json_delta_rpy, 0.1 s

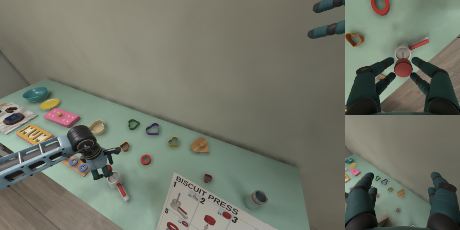R 402 -299 683, 83 23 -50, 22 -97 -9, 112, tips 19 -66 131, 19 66 131, -19 66 131, -19 -66 131. L 379 287 157, -1 0 -100, -97 -26 1, 34, tips 20 26 130, 19 -24 131, -19 -23 130, -19 25 131. Base. Head 0 45. Camera 134 0 732, 71 0 -71, 0 -100 0

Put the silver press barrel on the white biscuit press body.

{"left": {"position": {"x": 0.0, "y": -0.5, "z": 0.1}, "thumb": {"thumb_x": -0.1, "thumb_y": -2.5, "thumb_z": -0.4}, "index": {"index_x": 0.0, "index_y": 1.0, "index_z": 0.1}, "middle": {"middle_x": 0.0, "middle_y": 1.4, "middle_z": 0.0}, "ring": {"ring_x": 0.0, "ring_y": -1.1, "ring_z": 0.1}}}
